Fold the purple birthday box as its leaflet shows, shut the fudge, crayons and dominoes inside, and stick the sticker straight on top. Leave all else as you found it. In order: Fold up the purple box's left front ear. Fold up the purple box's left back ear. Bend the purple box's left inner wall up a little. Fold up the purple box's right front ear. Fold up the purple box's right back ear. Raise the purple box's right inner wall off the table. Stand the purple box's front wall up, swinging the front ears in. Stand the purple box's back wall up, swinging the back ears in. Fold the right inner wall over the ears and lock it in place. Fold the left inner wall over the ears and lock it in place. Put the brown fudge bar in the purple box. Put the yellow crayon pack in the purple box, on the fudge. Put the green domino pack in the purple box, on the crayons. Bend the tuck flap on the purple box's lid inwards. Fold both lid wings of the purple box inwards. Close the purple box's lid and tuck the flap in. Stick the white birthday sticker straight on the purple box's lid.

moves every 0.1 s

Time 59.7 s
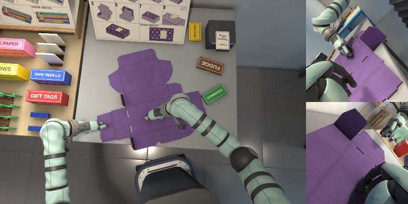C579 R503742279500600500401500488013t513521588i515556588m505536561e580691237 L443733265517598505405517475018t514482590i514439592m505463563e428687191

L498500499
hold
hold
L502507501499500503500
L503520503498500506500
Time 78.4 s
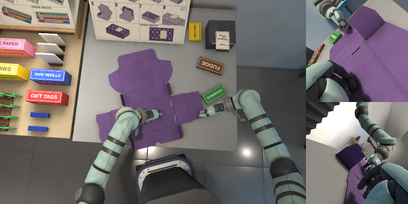C579 R556738281457590490413456479020t514516592i514561591m505536562e613690227 L501742279500600501408500461012t513479588i515444588m505463561e450688207

R493491499
R491486499t500504498
R489484498
R486485497t500506497
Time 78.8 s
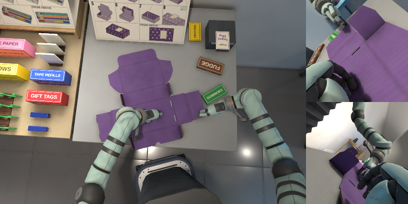C579 R555733281456589489414454479021t514515591i514561591m505536562e615689227 L501742279499600501408500461013t513479588i515444588m505463561e450688206

R484487496
R482489496t500506499
R490494498t500506499
R504500501
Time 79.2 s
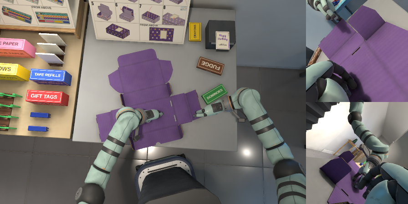C579 R550728280455589489414454479017t514519588i514561591m505536562e615689227 L501742279500600501408500461012t513479588i515444588m505463561e450688206

R514503504500500500500t500503501
R518502506500500499500t500498502
R514500504t500497502
R506499502t500497501
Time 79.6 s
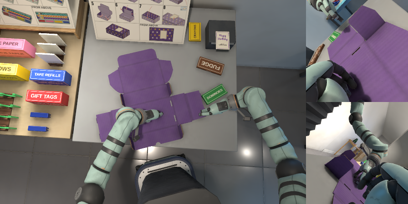C579 R557729281456589489414454479016t514520590i514561591m505536562e618687227 L501742279500600501408500461012t513479588i515444588m505463561e450688206

Rt500498501
hold
hold
R499508505500500499500
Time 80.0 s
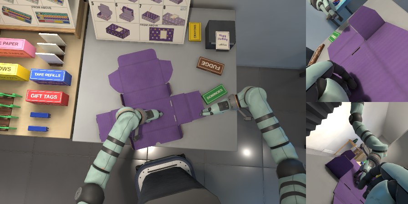C579 R557729281456589489413455479018t514519591i514561591m505536562e618687227 L501742279500600501408500461012t513479588i515444588m505463561e450688206

R498520510501499497500
R494523511501499496500
R490520509501500495500
R486512504502501494500
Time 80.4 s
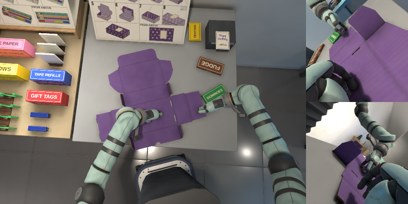C579 R556738285462592490411461478021t516516592i514561591m505536562e611688232 L501742279499600501408500461013t513479588i515444588m505463561e450688206

R480502499502500494500
R478493497502500493500t496504498
R479487497502500493500t496507496
R481483497501500495500t495510495
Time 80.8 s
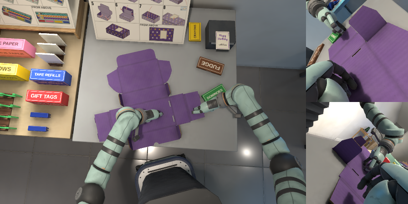C579 R551735285473596494407472477027t517509593i514561591m505536562e612687231 L501742279499600500408499461013t513480588i515445588m505463561e450688206

R482483497501500497500t495513494
R481483496500499499500t495515494
R478485496t495515494
R474485496t495513495 L500512498
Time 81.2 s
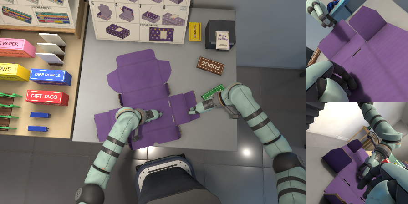C579 R544727283476597494406476476016t513521587i514561591m505536562e613685233 L501742278499600501408499461013t512480588i515444588m505463561e450688206

R472484495t496509496
R473482494t500498502
R473482493t502494504
R471485493t502493505
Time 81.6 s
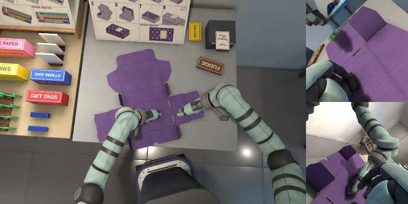C579 R532719280476597494406475476015t513521588i514561591m505536562e610685235 L501742278499600501408500462013t512480588i515444588m505463561e450688206

R469489493
R477487495
R491482499
R499480500
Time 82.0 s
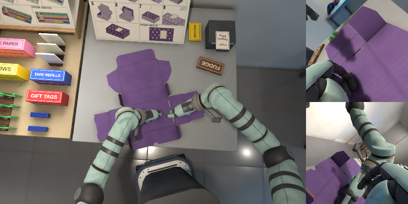C579 R524713278475597494406475476018t513518591i514561591m505536562e606685239 L501742278500600501408500462013t512480588i515444588m505463561e450688206

R501479501
R501484501
hold
R500499501
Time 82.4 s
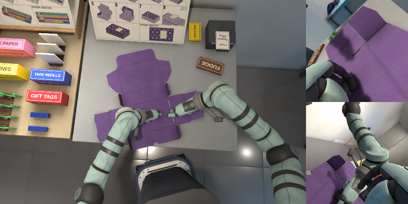C579 R524707278475597494406474476018t513518591i514561591m505536562e608682240 L501742278499600501408500462013t512480588i515444588m505463561e450688206

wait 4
R501500502
hold
R501499501
hold
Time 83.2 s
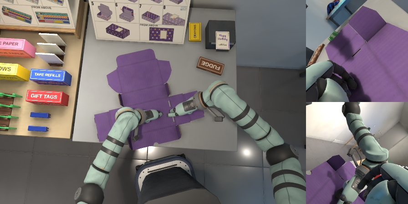C579 R524707278475597494406474476018t513518591i514561591m505536562e608682241 L501742278499600501408500462013t512480588i515444588m505463561e450688206

hold
R518505505499501502500
R536509510499501505500e518504485
R541510511499501506500e518504484
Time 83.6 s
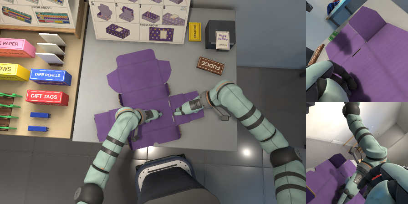C579 R532709280471596493407471477018t513518591i514561591m505536562e612683237 L501742278500600501408500462013t512480588i515444588m505463561e450688206

R541512510498501506500e517502487
R538515510498500506500e513502489
R534520510498500506500
R527529507498500506500
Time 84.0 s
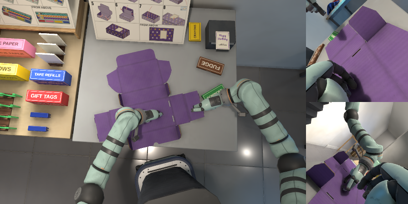C579 R548716284462592491410461479018t513518591i514561591m505536562e618684232 L501742278499600501408500462013t512480588i515444588m505463561e450689206

R520535505498500506500
R512535504499501505500
R506532503500501503500
R502529501500500501500
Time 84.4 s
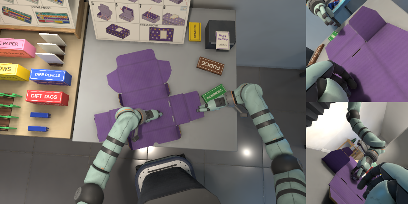C579 R554732285454588489414453480018t513518591i514561591m505536562e613688231 L501742278499600501408500462013t512480588i515444588m505463561e450689206

R498525500
R490515498
R483503497500500498500
R482497497501500494500
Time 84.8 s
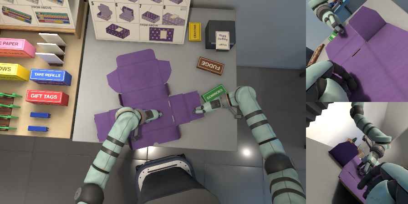C579 R551738284455589489414454480018t513518591i514561591m505536562e609689231 L501742278499600501408500462013t512480588i515444588m505463561e450688206

R484490497502500491500t501500500
R488484498502500490500
R491483498502500491500
R490482498502500492500
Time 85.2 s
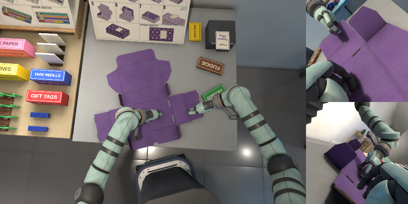C579 R545733283469595493408468478018t514518591i514561591m505536562e611688231 L501742278499600501408500462013t512480588i515444588m505463561e450689206

R487481498501500494500
R482479497500500497500
R477478496
R473479494500500500500
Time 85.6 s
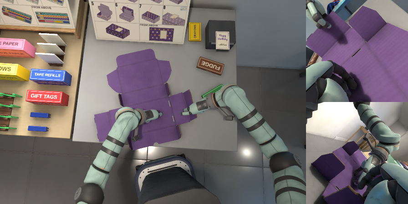C579 R538724281475597494406474478019t514518591i514561591m505536562e611686234 L501742278499600501408500462013t512480588i515444588m505463561e450689206

R469482494
R466486493
R466489493
R478488495t499505498m500498499
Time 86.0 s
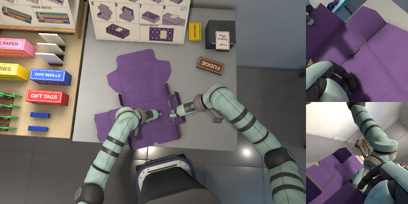C579 R524716278476597495406475478024t515514592i514561591m505539564e606686238 L501742278499600501408500462013t512480588i515444588m505463561e450688206

R491484499t498506497m500498499
R499481501t498506497m500498499
R501480501t499504498
R501488501
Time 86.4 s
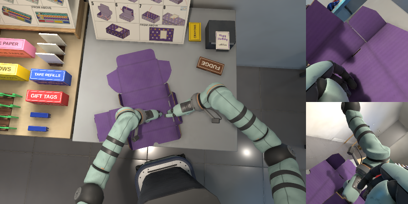C579 R522708278475597494406474478017t513520589i514561591m505537563e607683240 L501742278499600501408500462013t512480588i515444588m505463561e450689206

R500496501
R500499501t501498501e497502498
Rt501497502
hold
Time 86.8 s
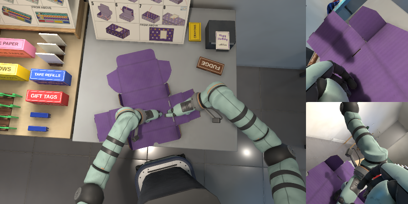C579 R522707278475597494406474478017t514519590i514561591m505536563e606683240 L501742278499600501408500462013t512480588i515444588m505463561e450688206

hold
Rt500498503i500503504m500500503
Rt500491511i500511512m499501517
Rt500480513i501521513m499519535
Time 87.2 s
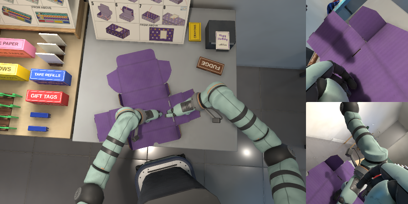C579 R522707278475597494406474478027t514513598i513569601m504536574e606683240 L501742278499600501408500462013t512480588i515444588m505463561e450688206

Rt501475509i503521508m499547538
Rt500481503i503514501m499545524
Rt499491499i502506499m499531507
Rt499496499i502503499m500516499
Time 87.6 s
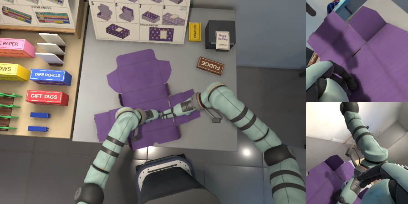C579 R522707278475597494406474478081t514491604i517588604m503583606e606683240 L501742278499600501408500462013t512480588i515444588m505463561e450688206

Rm500509499
hold
Rm500502500
hold
R502500497500500497500t499505501i500490501m500493500
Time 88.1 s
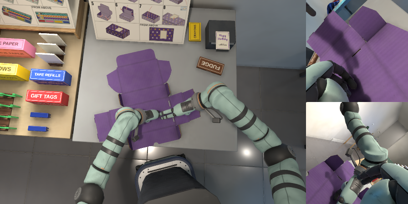C579 R522707278475597494406474478081t513489603i518589604m503590605e606683240 L501742278499600501408500462013t512480588i515444588m505463561e450688206

R504500489502500492500t499511501i500484501m500488500
R505501484503501490500t500512501i500485501m500488500
R506501484502501489500t500512500i500487500m500488500
R506501484502501488500t500511500i500487500m500488500
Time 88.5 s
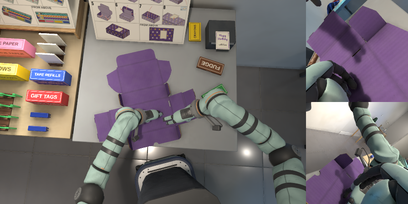C579 R524708272489599498403489478059t513502605i518572605m503576605e610681240 L501742278499600501408500462013t512480588i515444588m505463561e450688206

R506501483502501488500t500512500i500488500m500488500
R506502483502500489500t500512500i500495500m500488500
R506504484502500489500t500511500i500495500m500493500
R505509486501501490500t500503500m500495500
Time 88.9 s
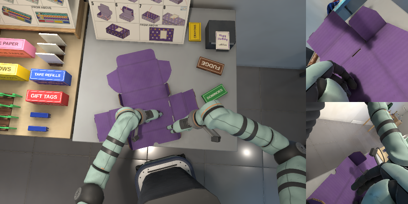C579 R528709264507600502402507480033t513516605i518561605m504562605e612678242 L501742278499600501408500462013t512480588i515444588m505463561e450688206

R504515491500500493500t500503500m500497500
R502519495500500496500i500498500m500499500
R501520499t501511498i500493499m500497499e497512490
R500520501t500502500i500499500m500499500
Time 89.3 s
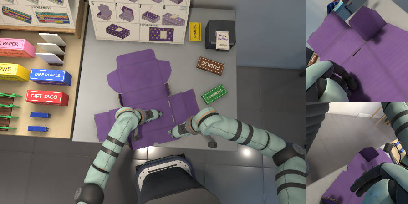C579 R529717261514599503403514480025t513520604i518556605m504559605e611681240 L501742278499600501408500462013t512480588i515444588m505463561e450688206

R500518501i500502500
R500516501
R501516501
R501515500
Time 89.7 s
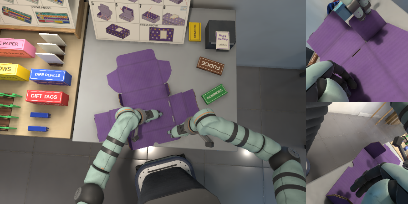C579 R529725261514599502403514480025t513520605i518558605m504559605e610684237 L501742278499600501408500462013t512480588i515444588m505463561e450688206

R500515501
R500512501
hold
hold
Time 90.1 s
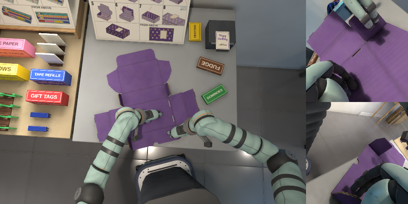C579 R529730261514599503403514480026t513520605i518558605m504559605e609686235 L501742278499600501408500462013t512480588i515444588m505463561e450688206

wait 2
R500500501t500503500i500498500m500498500
Rt500506500i500496500m500495500
Ri500496500
Rt500505500i500495500m500495500
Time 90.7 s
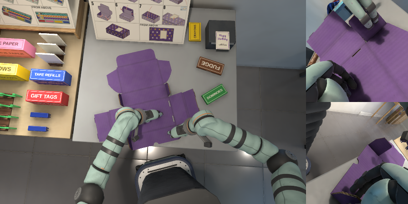C579 R529730261514599503403514480018t513525605i518555605m504555605e609686235 L501742278499600501408500462013t512480588i515444588m505463561e450688206

Rt500505500i500495500m500495500
R501500501t500505500i500495500m500495500
Rt500505500i500495500m500495500
R500498502t500505500i500495500m500495500
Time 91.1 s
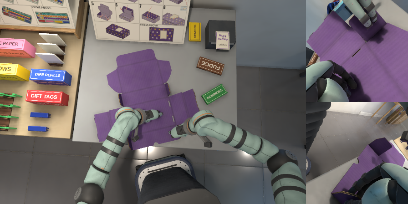C579 R529731261514599503403514480007t513530605i518549605m504549605e610686235 L501742278499600501408500462013t512480588i515444588m505463561e450688206

R499495505t500505500i500495500m500495500
R498493509t500506500i500495500m500495500
R498493511t500505498i500496499m500498499
R497493513t501515494i499492496m500495497
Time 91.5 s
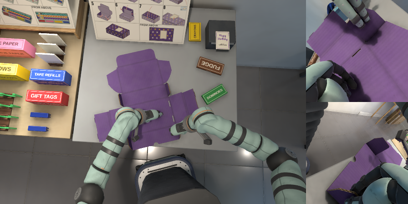C579 R528728264514599503403514480000t513533606i518545606m504546606e608685237 L501742278499600501408500462013t512480588i515444588m505463561e450688206

R497494517t502524488i499486493m500492495
R496495520t502526486i498485492m501491495e490498508
R495498522t501526486i497484492m501490494
R495501522m501490495
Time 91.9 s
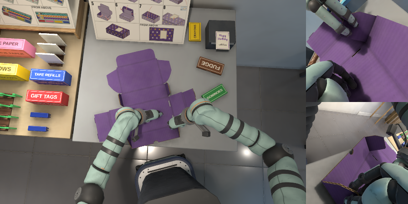C579 R526727271514599502403514480000t516534604i521544605m504545605e604683241 L501742278500600501408500461013t512479588i515444588m505463561e450688206

R496506522t499526487
R496509521
R496513518
R497514516
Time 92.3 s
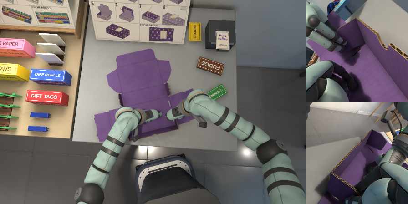C579 R525730279514599502403514480000t514534604i516544605m505545606e599683243 L501742278500600501408500461013t512479588i515444588m505463561e450688206

R498509510
R500504504
hold
R500501502
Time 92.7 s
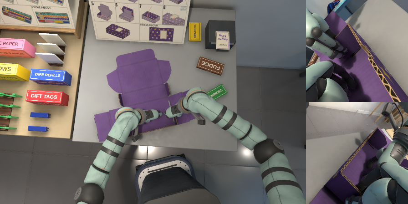C579 R524732281514599502403514480000t514534604i516544604m505545605e597683244 L501742278500600501408500461013t512479588i515444588m505463561e450688206

Rt500520491i501488495m499493496
R500502502t500507498i501496499m500497499
Rt500499500i499500500m500501500
Rt500499500i499501500
R500501501t500499500i499502500m500502500
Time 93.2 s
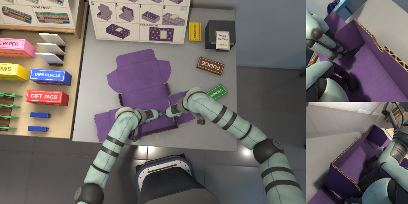C579 R524733281514599503403514480002t514531605i516545605m505546605e597683244 L501742278500600501408500461013t512479588i515444588m505463561e450688206

Rt500499500i499503500m501503500
R500497501t500495499i499506500m501506500
R500481501t499489499i501512500m500511500
R500464502m499509500
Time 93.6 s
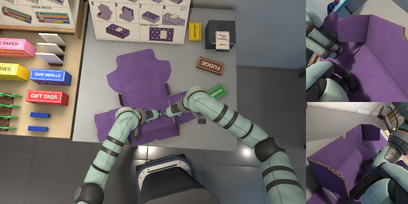C579 R524727281514599503403514480016t514525604i516553605m505555606e598682245 L501742278500600501408500462013t512479588i515444588m505463561e450689206

R498465513503500501500t499493500m499506500
R495475525506500501500
R492485535509499502500i501501501m499501500
R490492541511500503500
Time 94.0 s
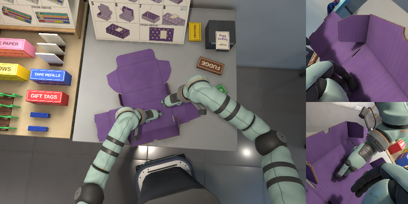C579 R521717294511598514403514481025t513520604i517558605m504558606e596676250 L501742278500600501408500462013t512479588i515444588m505463561e450688206

R490496543512500502500
R491499542512500502500i501500500
R492506532509500502500
R495514521506500501500
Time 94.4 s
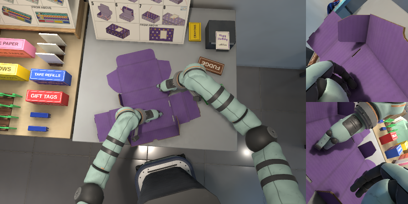C579 R517719310509596527402514483026t513520604i518558606m504558606e587673254 L501742278500600501408500462013t512479588i515444588m505463561e450689206

R498519511504500501500
R500522504
R501523501
R501521500
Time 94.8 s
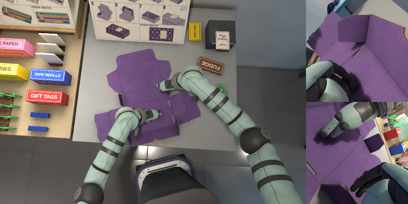C579 R516727312508595529402513483026t513520604i518558606m504558606e584676252 L501742278500600501408500462013t512479588i515444588m505463561e450689206

R501513500
hold
hold
hold
Rt500505500i500494500m500494500
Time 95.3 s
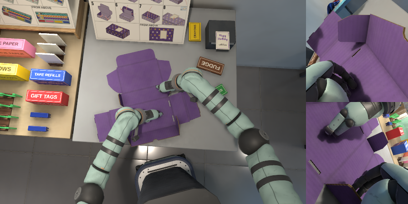C579 R517730312508595530402513483025t513520604i518558606m504558606e583676252 L501742278500600501408500462013t512479588i515444588m505463561e450689206

hold
Rt500505500i500493500m500494500
Rt500504500i500493500m500494500
Rt500504500i500493500m500494500
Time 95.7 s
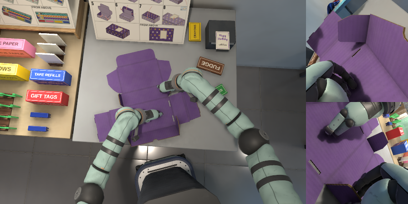C579 R517730312508595530402513483011t513526604i518549606m504550606e583676252 L501742278500600501408500462013t512479588i515444588m505463561e450689206

Rt500504500i500493499m500494499
Rt500504500i500493499m500494499
R501499500t500504500m500495500
R501496497t500505500m500496500
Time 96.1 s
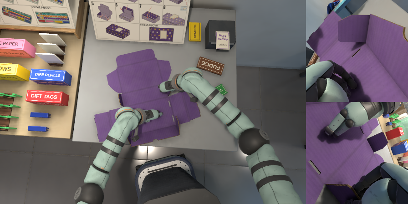C579 R517730311508595530402513484002t513529605i518543606m504544606e583677252 L501742278500600501408500462013t512479588i515444588m505463561e450689206

R502493493t500506498i499496498m500499499
R503492490t502516494i498490496m500497497
R504493488t503524488i498485492m500493495
R505494484t504524488i499483491
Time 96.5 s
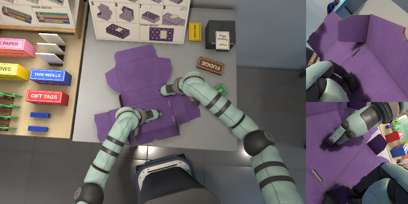C579 R518727307508595530402513484000t512532604i517543605m503543604e588678250 L501742278500600500408500462013t512479588i515444588m505463561e450689206

R506495481t504524488i499481491m501491496
R506499479e512509489
R506502479t505524488e511510488
R506506480t506525488m501492496
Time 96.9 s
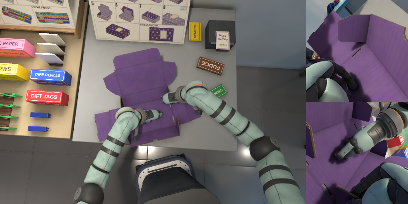C579 R520727298508595530402513484000t511532604i517542605m503543604e594682246 L501742278500600501408500462013t512479588i515444588m505463561e450688206

R505511482
R505514484
R505516486
R504512492
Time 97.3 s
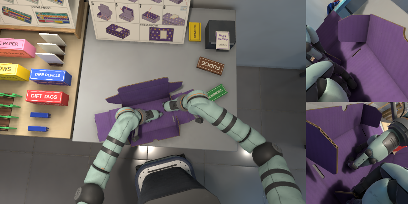C579 R521732291508595530402513483000t511532604i517541605m502543604e597685241 L501742278500600501408500462013t512479588i515444588m505463561e450688206

hold
hold
Rm502493497
L499508498
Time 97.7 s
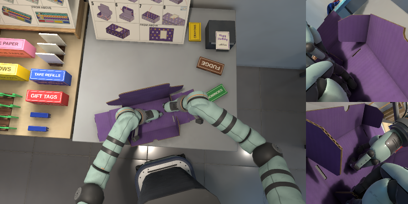C579 R521732291508595530402513483000t511532604i517541605m504543604e598686241 L501742278500600501408500462013t512479588i515444588m505463561e450688206

L499492498
L498472498
L491460495501499496500t501502501i500498501m500500501
L481463490501499492500i500499500
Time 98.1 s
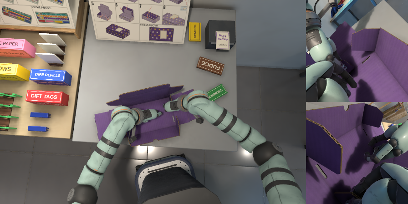C579 R522732291508595530402513483000t512532604i517541605m505543604e598686241 L498730277503600501408503461017t514481591i514440591m505463561e444687205

L470478485501499487500
Rt507526487 L461492482502498484500
L458498481503497483500
L458500480503497482500
